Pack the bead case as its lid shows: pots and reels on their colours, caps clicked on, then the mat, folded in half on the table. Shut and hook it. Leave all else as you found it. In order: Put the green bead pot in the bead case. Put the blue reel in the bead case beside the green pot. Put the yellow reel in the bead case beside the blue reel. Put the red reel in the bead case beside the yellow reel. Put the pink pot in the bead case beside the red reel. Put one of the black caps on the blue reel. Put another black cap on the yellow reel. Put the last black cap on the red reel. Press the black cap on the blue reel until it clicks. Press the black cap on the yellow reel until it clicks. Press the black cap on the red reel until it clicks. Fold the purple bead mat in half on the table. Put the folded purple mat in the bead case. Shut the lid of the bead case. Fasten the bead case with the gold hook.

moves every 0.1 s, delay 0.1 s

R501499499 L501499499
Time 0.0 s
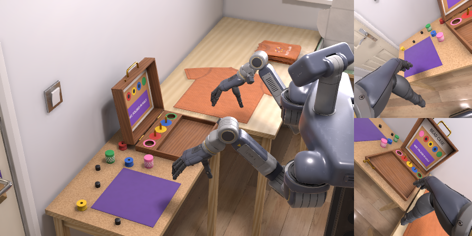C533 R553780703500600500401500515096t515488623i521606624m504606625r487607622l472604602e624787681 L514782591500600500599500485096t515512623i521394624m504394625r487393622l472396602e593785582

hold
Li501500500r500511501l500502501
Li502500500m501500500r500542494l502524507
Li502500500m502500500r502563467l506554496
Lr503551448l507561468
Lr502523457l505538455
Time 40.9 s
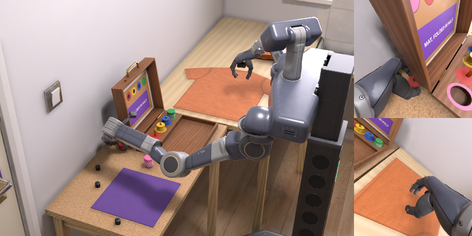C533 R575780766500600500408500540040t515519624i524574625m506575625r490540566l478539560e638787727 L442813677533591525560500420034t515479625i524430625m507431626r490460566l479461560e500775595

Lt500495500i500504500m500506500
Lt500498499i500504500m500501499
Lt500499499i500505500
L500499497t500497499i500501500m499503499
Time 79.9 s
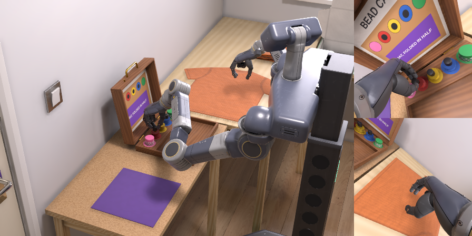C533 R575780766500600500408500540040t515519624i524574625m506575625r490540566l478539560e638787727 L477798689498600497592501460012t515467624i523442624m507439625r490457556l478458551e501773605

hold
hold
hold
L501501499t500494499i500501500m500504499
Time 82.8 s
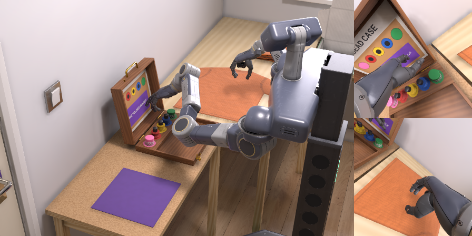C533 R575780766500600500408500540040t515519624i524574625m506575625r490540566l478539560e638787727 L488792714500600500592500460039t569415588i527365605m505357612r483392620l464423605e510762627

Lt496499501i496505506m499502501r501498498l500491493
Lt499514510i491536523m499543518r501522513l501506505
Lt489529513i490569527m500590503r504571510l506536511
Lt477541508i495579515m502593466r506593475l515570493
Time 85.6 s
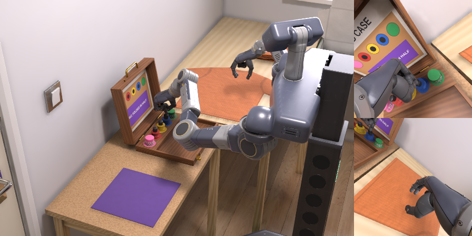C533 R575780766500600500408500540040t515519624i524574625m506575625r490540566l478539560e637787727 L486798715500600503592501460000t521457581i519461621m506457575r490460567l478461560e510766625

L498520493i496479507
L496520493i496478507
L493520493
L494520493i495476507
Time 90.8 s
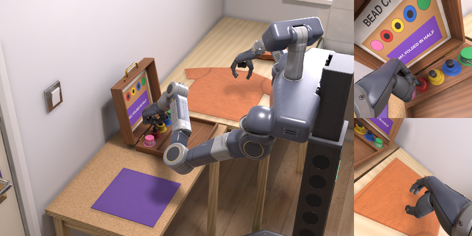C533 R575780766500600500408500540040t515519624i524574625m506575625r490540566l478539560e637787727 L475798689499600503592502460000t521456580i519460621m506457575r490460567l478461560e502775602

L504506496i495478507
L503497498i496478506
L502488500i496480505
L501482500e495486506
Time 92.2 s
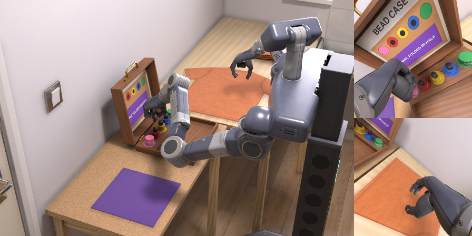C533 R575780766500600500408500540040t515519624i524574625m506575625r490540566l478539560e638787727 L477790689500600500592500460000t521456580i517452625m506457575r490460567l478461560e500770605

Lt498508529i500473504m499495522
Lt496533542i504455502m499472543
Lt495551533i504453498m500448543l501500500
Lt497545515i505467496m501445526
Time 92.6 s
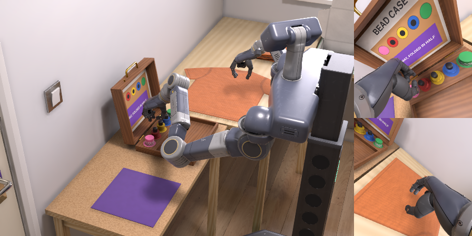C533 R575780766500600500408500540040t515519624i524574625m506575625r490540566l478539560e638787727 L477790689500600500592500460047t517484623i519413629m505431618r490460567l478461560e500770605

Lt498527501i504481496m501463507
Lt499511498i503493498m501484500
hold
hold
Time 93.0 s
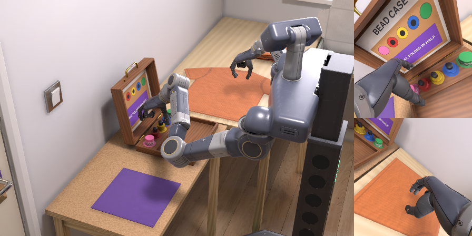C533 R575780766500600500408500540040t515519624i524574625m506575625r490540566l478539560e638787727 L477790689500600500592500460096t515511623i523395625m506395625r490460566l479461560e500770605

R492500490 L498500488501500500500t500497501i500505501m500504500
R482502480 L496502476t500489501i500512501m500512500
R473503470500499500500 L493504462502501499500t500485501i500513500m500512500
R467504464 L491505453502501498500t500487500i500511500m500512500
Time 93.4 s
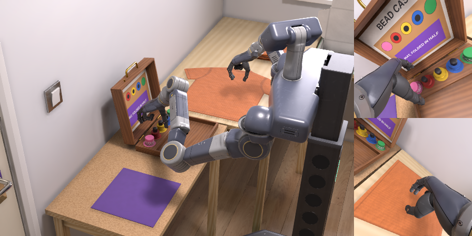C533 R567781759500600500408500539040t515519624i524574625m506575625r490540566l478539560e634789727 L475791680501600502592500460081t515502625i523406626m506404625r490460566l479461560e499774597

R463505461e483505504 L490505448502501498500t500489500i500511500m500512500e503518454
R462505459499499501500e481503506 L490505448503501499500t500487500i500512500m500512500e507518453
R462505459e477502508 L488505448503502499500t500486500i500511500m500512500e512518454
R462505459e473501509 L485506449502502499500t500498500i501500500m500501500e515516458
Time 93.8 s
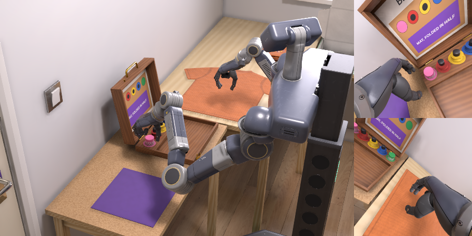C533 R551784742500600499408500538040t515519624i524574625m506575625r490540566l478539560e626790729 L470793657503600506591500458051t515486625i523420625m506419625r490460566l479461560e503782576

R461505459499499500500e469499510 L480506451502501498500t500492499i500503500m500504499r500499498l500499499e516513462
R461505459e466497510 L476506452502501498500t500498500i500505500m500505500r500500499l500499500e516510467
R461506459499499501500e463496509 L473506454502501499500t500497500i500505500m500505500e515508471
R462505459e460495507 L472506455503501499500t500499500i500501500m500501500r500500501l501500501e514506475
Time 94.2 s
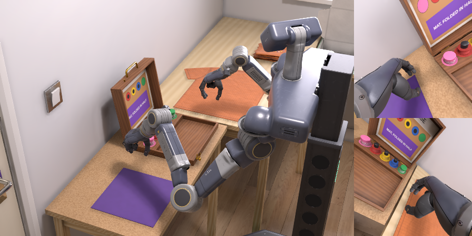C533 R533786724500600498407501537040t515519624i524574625m506575625r490540566l478539560e611789734 L460796637505599509590499456042t515482624i524425626m506424625r490460565l478460559e510787561

R462505459e457493505 L471506455503501499500t501490499i500505499m500504499r500500499l501500499e512503478
R462505459e455492502 L471505455502501499500t500499500i500501500m500501500r500500501l500501500e510500481
R462506459499499501500e454493498 L471506456502501499500t500494499i500504499m500504499r500500499l500500499e507499484
R462505460e454492494 L471506456503501499500t500504500i500498500m500499500r500500501l500500501e505497486
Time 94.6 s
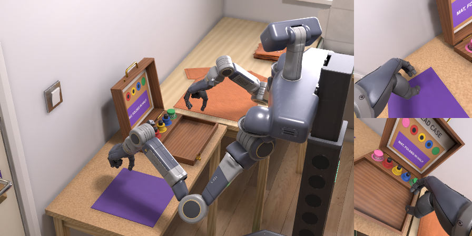C533 R516789706499600497407500536040t515519624i524574625m506575625r490540566l478539560e591785735 L447799617507599513589499455036t515477624i524427625m506426625r490460566l478461559e514788552

R462505460e454492490 L471506456503501499500e503495487
R462505460499499501500e456491486 L471506456502501499500t500504501
R462506460e458491483 L473508457502501499500m500500501
R462505460e459490480 L475510461502501500500
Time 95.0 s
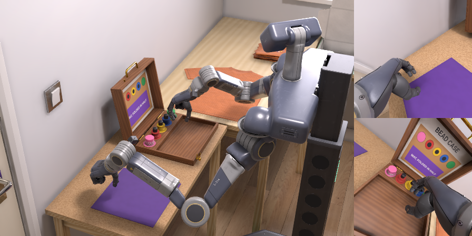C533 R501791691499600496406501535040t515519624i524574625m506575625r490540566l478539560e576782731 L435802601510598516588499453040t515480624i524426625m506426625r490460566l479461560e515786548

R462505460500499501500e461490476 L481511470502501500500
R462505460499499501500e464489474 L489511482
R463505460499499501500e466488472 L496506492
R463505461499499501500e468488470 L500501498
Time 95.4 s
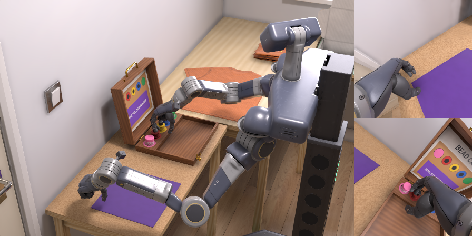C533 R481794671499600495406501534040t515519624i524574625m506575625r490540566l478539560e554776718 L428807589510598519588500452040t515481625i524425625m506426625r490460566l479461560e514784546

R463505461499499501500e471487468
R462505461499499501500e473486465
R462505461e475485462 L501499501
R463507461499499501500e478485460
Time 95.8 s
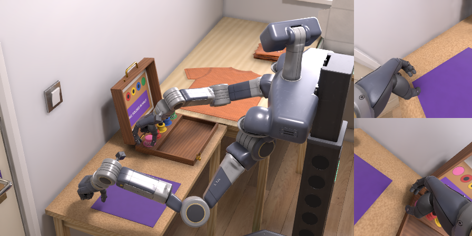C533 R466796655499600495406501533040t515519624i524574625m506575625r490540566l478539560e545771706 L428807589510598518588500452040t515481625i524425625m506426625r490460566l479461560e514784546

R464511463
R467517467
R477519477499499502500
R487518487
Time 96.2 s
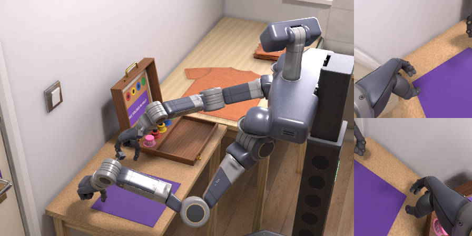C533 R450803639499600494405501532040t515519624i524574625m506575625r490540566l478539560e536765685 L427807589510598518588500452040t515481625i524425625m506426625r490460566l479461560e514784546

R495511496
hold
hold
R501500502500500500500
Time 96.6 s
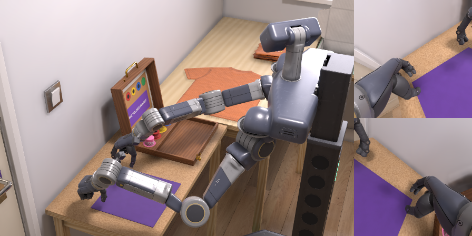C533 R448806637498600493405500532040t515519624i524574625m506575625r490540566l478539560e536765683 L428807589510598518588500452040t515481625i524425625m506426625r490460566l479461560e514784546

R501500501
hold
hold
hold
R502499502 L502499501
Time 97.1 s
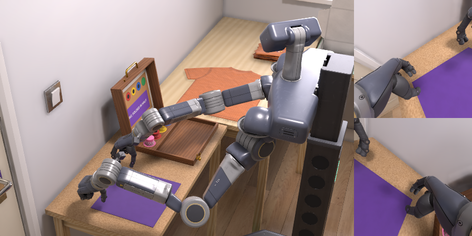C533 R448806637498600493405500532040t515519624i524574625m506575625r490540566l478539560e536765683 L427807589510598518588500452040t515481625i524425625m506426625r490460566l479461560e514784546

L502498502
R502499502
hold
hold
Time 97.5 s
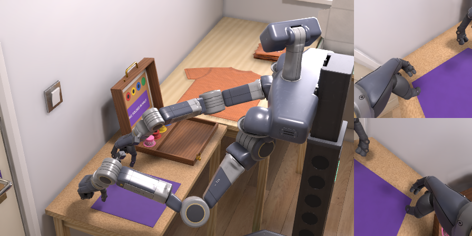C533 R449806638498600494405500532040t515519624i524574625m506575625r490540566l478539560e536766683 L428807590510598518588500452040t515481625i524425625m506426625r490460566l479461560e514784546

hold
R501506500t500505500i500495500m500496500 L501507501t500494500i500504501m500505500
R500514501 L501514501
R501517501m500496500 L501516501500499500500i500505500m500505500
R501515501t500504500i500495500m500496500 L501514501t500495500i500507500m500505500
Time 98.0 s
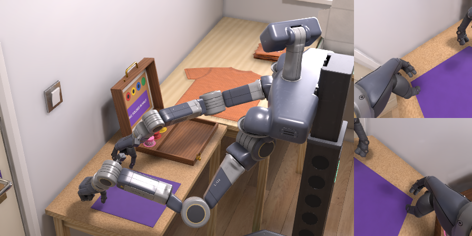C533 R448811638498600493405500532032t515523624i524570625m506571625r490540566l478539560e537768683 L428811590510598518588500452031t515476625i524429626m506430625r490460566l479461560e516786547

R501508500m500496500 L501508501500500500500t500496500i500507500m500505500
Rt500503500i500495500m500496500 Lt500495500i500506500m500506500
R501499501t500503500i500495500m500496500 Lt500495500i500507500m500506500
Rt500504500i500495500m500496500 Lt500495500i500507500m500506500
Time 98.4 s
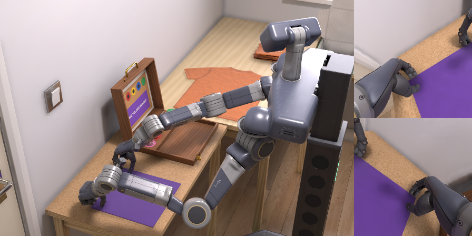C533 R448814638498600494405500532024t516526624i524565625m506566625r490540566l478539560e537768683 L427814590510598518588500453019t515471625i524437626m506436626r490460566l479461560e516786547

Ri500495500m500496500 Lt500495500i500507500m500506500
Rt499504500i500495500m500496500 Lt499495499i500507499m500506499
Rt499504500i500495500m500496500 Lt499494499i500507499m500507499
Rt500504500i500495500m500495500 Lt500495500i500506500m500506500
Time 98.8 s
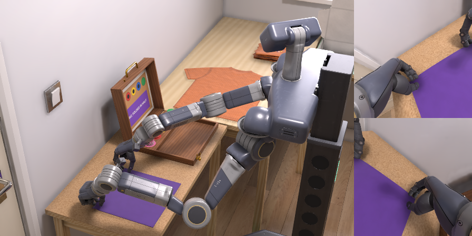C533 R448814638498600493405500532016t515530624i524559625m506562625r490540566l478539560e537769683 L427814590510598518588500453008t515466625i524444626m506442626r490460566l479461560e516786547

Rt500504500i500495500m500495500 Li500505500m500505500
Rt500504500i500494500m500495500 Lt500496500i500505499m500506500
Rt500504500i500494500m500495500 Lt500495500m500507499
Rt500505500i500494499m500495500 Lt500494500
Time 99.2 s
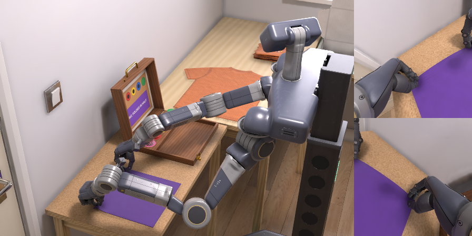C533 R448814638498600493405500532005t515535624i524553626m506556625r490540566l478539560e537769683 L427814590510598518588500453000t515462625i524451625m507447627r490460566l479461560e516786547

Rt500505500m500495500 Lt500492499m499503498
Rt500505500i500497499m500495500 Lt500491499
Rt500505500m500494500 Lt500489496i498505498m499509496r500500499l500500499
Rt500507499 Lt502481492i496509496m499513494r500500497l501500497
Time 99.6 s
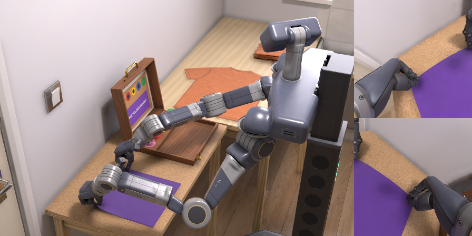C533 R448814638498600493405500532000t515539625i524548625m506552626r490540566l478539560e537768683 L427813590510598518588500453000t515460626i525452625m507447627r490460566l479461560e516786547

Rt500508499 Lt503472488i495512495m498518492
R502499500m500496498 L502499501r500500497l501499497
R504490497t501512496i498495498m499492496r500500499l500500499 L505490502i497512495m497516491r500500497l501500497
R506479494t502521491i496491496m498487493r500500497l501500497e497491501 L509479501t504475489r500500497l500500498
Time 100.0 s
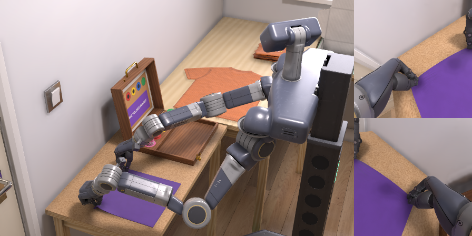C533 R448813638498600494405500532000t515540626i525548625m507551628r490540566l478539560e537768683 L428813590510598518588500453000t514457625i521451625m506453626r490460563l479460557e516786547

R513469491t503525488i495488495m498486492e496489504 L516468498r500500497l500500498
R521465490r500500497l501501497 L524464494r500500497l500500498
R528468488500499500500m501491494r500500497l501500498 L531467489l500499498
R533474486t502520491l500500498 L535474486t501498499i503501500m500498500r500499498l500499498
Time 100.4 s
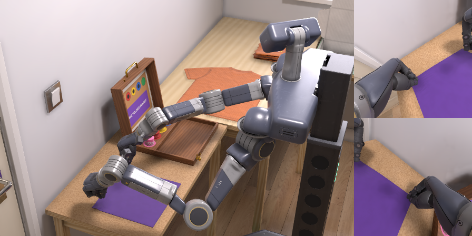C533 R453802634498600493405500532000t516546623i525548625m505545625r490540563l479539556e536765684 L434802589510598518588500453000t514458625i521452625m506453626r490460560l479460554e517786544

R538482485t499497501i498502500m500506501r500501498l500500498 L538482484t501499499i503498500m500497499r500498501l500500501e520506486
R540489484r500501500l500500501 L540489484m500497499r500499504l501501504e524509487
R541497483r500500503l500500503 L542496483t500495498i500500499m500501499r500500505l501501505
R542503483t500505498i498496498m500499499r500501501l500500501e504510498 L542503483t501492497i499501499m500502499r500500501l500500501
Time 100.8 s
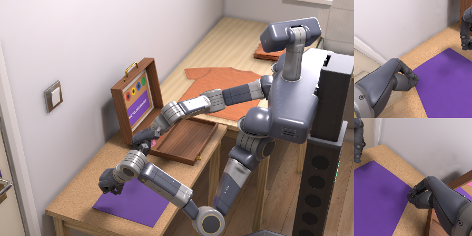C533 R469793628497600493405500531000t516545624i525552626m506548625r490541560l479540555e536766686 L450794582509598518588500453000t515459625i524451625m506450625r490459560l479460554e526789538

R540512484t499501499i499497499m500501500r500501499l500501499e505512498 L541511484t501495499i500499500m500501500
R537519486r500501499e507515497 L538518485r499500500l501500500
R532527488t500500499e509519497 L532526487r500500502l501500501
R525532490e510519498 L526532489t501496498i501498500l500500502
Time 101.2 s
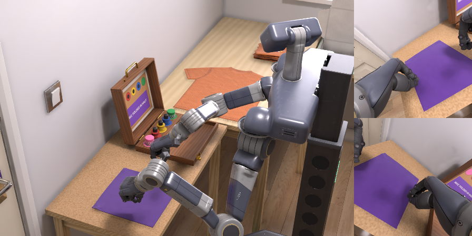C533 R487799620497600493405500531000t516545623i524552626m506549624r490541561l478540555e540774685 L469799574510598518588500453000t514459625i523452625m506450625r490459562l479460556e545800541

R517530495i500497499m499501500 L517530493t500497499r500500502
R510523498r500500499 L509523497
R504513500m499502501 L504513499t500496499
Rm500502501 Li501497501l501501501
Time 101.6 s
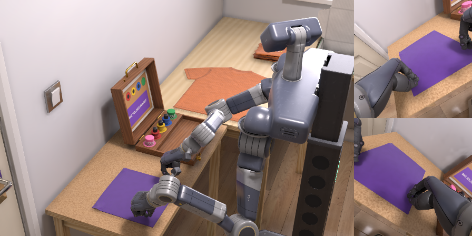C533 R493811617498600493405500531000t516545623i525552626m505548624r490541561l478540555e543780685 L475811571510598519588500453000t514460625i523452625m506450625r490459564l478460558e554806548

hold
hold
Li500499500
Ri499498500
hold
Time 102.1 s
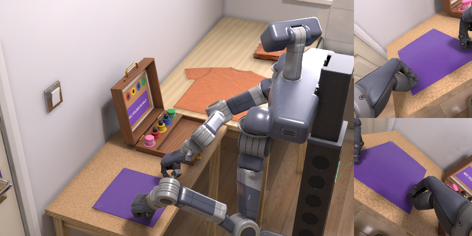C533 R493812618498600493405500531000t516545623i525552626m505549624r490541560l478540555e543780685 L475812571510598518588500453000t514459625i523452625m506450625r490459564l479461559e554806548

Rt500498500i499500500m500503501 Lt500498499i502493502m500499500
R502499500t500489501i501509501m500512502r500500502l500500501 L502499500t500507500i502488502m500491501r500500501
Rt500477501i501518501m500520502r500498503l501498503 Lt500518500i502481502m500479501l500500501
Rt500476501i502522501m500523501r500498504 Lt500522500i500478500m500478500r500500501
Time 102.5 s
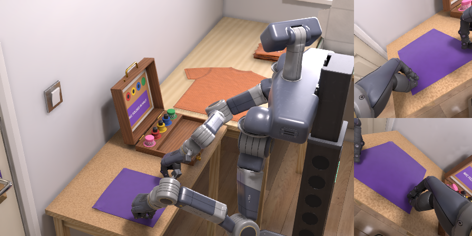C533 R494811617498600494405500531009t516535624i525558628m505560626r490541562l478540556e543780685 L475812571510598518588500453009t514465625i525442628m506440626r490459565l479461559e554806548

Rt500483500i500517499m501516500r500499503l501499503
Ri499510498m501508499 Lt501507499i499490498m500494499
R505498499t500498500i498504499r500501502l500500501 L506498498
R513495495i499501499l500500501 L514495495
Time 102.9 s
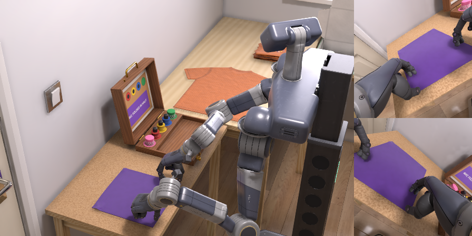C533 R494811617498600494405500531042t516518624i525575626m506576626r490540565l479539559e543780685 L476811570510598518588500453039t515480624i524426626m506426625r490459566l479461559e554806548

R517487493m500499500 L517486494
R514476495 L512475496
R498474502t499501501i499499500m501499500e491486499 L495474502
R474485513t499501500e492486507 L471485512
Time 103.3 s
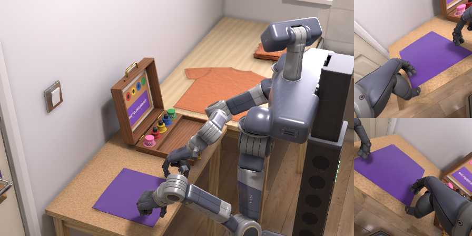C533 R499804615498600493405500531042t516518624i524575626m506575625r490540566l479539560e542779683 L480804569510598518588500453040t515480624i524425625m506426625r490459566l479461559e555806547

R456496521e495489511 L454497519
R452501523e497491510 L449501521
R460503520e498494507 L458504518
R475507513e499498504 L473507512
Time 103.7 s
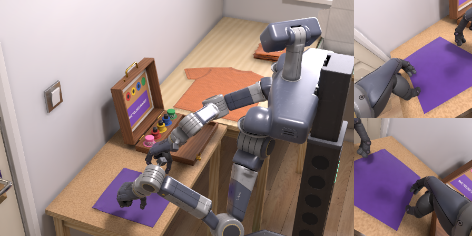C533 R479803624499600494405501531040t515519624i523574626m507575625r490540566l479539560e540773687 L459803577511598518588499452040t515480624i524425625m506426625r490459566l479461559e537797540

R488508507 L486508506
hold
L500501501
R502500500
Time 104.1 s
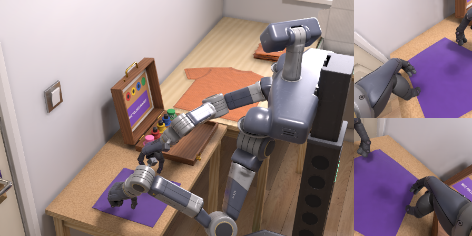C533 R475805626498600493405500531040t515519624i523574626m507575625r490540566l479539560e540773688 L455805578510598518588500453040t515480624i524425625m506426625r490459566l479461559e535797541

hold
hold
hold
R492500504 L493500503
R482501509 L483500507
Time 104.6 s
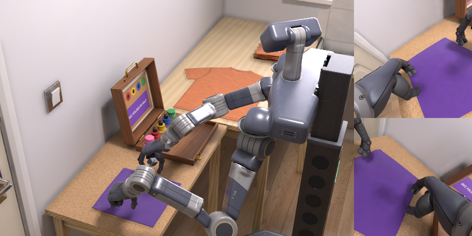C533 R475805626498600494405500531040t515519624i523574626m507575625r490540566l479539560e540773688 L455806579510598518588500453040t515480624i524425625m506426625r490459566l479461559e534796541

R470502513 L470501513e476485500
R462502517 L462502516
R459502519 L459503517
R461502518 L461502516
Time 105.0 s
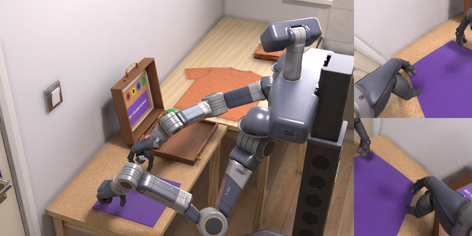C533 R461807632499600494405501531040t515519624i523574626m507575625r490540566l479539560e538769686 L441807584511598518588499453040t515480624i524425625m506426625r490459566l479461559e522789543

R470501514 L470500513
R480500510 L480500509
R491499505 L491499504
L498499501
